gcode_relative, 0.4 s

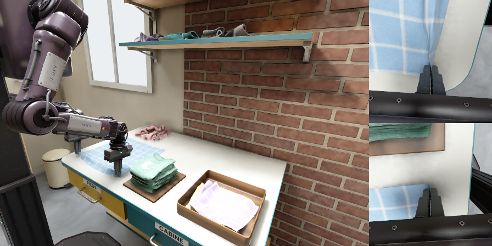R 217 -181 25, -10 0 -99, -99 -1 10, 2. L 216 176 25, -10 -1 -99, -99 -1 10, 2. Base. Camera -241 -862 530, 79 53 -32, 56 -83 1

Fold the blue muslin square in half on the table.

T1 G91 G1 X-0.2 Y0.7 Z0.8 A0.0 B0.0 C0.0 S0.0
T2 G91 G1 X-0.8 Y1.5 Z0.8 A0.0 B0.0 C0.0 S0.0
